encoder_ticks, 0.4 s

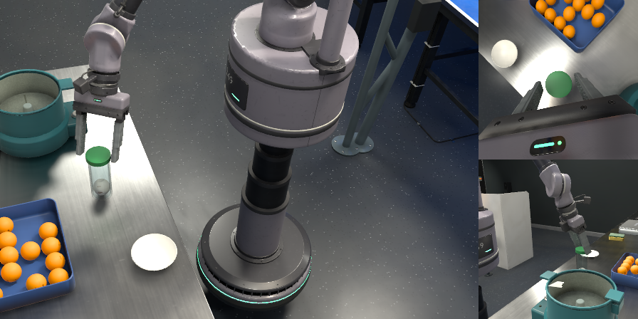R joints -11 48 97 33 28 93, 568 181 137, 21 32 -92, 83 -56 0, 70. Torso joints 321. Camera 717 1161 1077, -33 -64 -69, -92 38 9
1918,2595,3147,2428,2371,3102,70,321

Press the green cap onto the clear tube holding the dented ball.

1926,2525,3170,2358,2417,3147,85,321
